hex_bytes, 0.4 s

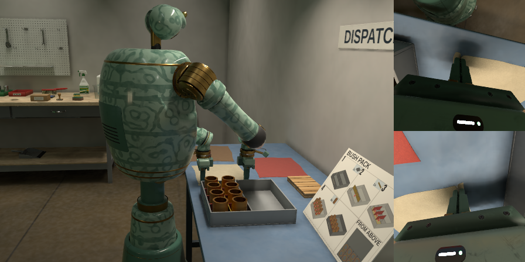R 240 620 1540, 0 100 0, 9 0 -100, 3. L 35 620 1512, 0 100 0, -9 0 100, 2. Base. Camera 634, 0 24 97, 100 -1 0

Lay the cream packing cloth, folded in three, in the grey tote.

7F47DA6DD800800800FFF7F984D6DF80C80E7E9FFF800800800
